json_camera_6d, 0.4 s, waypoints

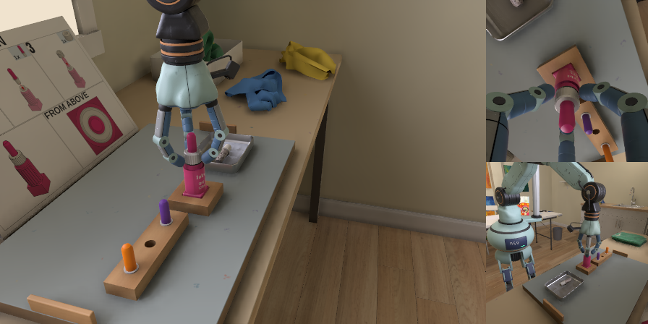R -81 -15 634, 2 87 50, 22 48 -85, 32, tips 0 -24 146, 21 12 146, -21 12 147. Base. Camera 417, -2 -87 -50
{"arm": {"position": [-0.081, -0.015, 0.634], "rotation": [0.975, -0.127, 0.183, 0.222, 0.482, -0.848], "gripper": 0.032, "thumb": [0.000, -0.024, 0.146], "index": [0.021, 0.012, 0.146], "middle": [-0.021, 0.012, 0.147]}, "base": [0.000, 0.000, 0.000]}

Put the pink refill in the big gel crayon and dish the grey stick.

{"arm": {"position": [-0.081, -0.015, 0.634], "rotation": [0.998, -0.045, 0.038, 0.055, 0.496, -0.867], "gripper": 0.010, "thumb": [0.000, -0.017, 0.146], "index": [0.016, 0.009, 0.147], "middle": [-0.015, 0.009, 0.147]}, "base": [0.000, 0.000, 0.000]}
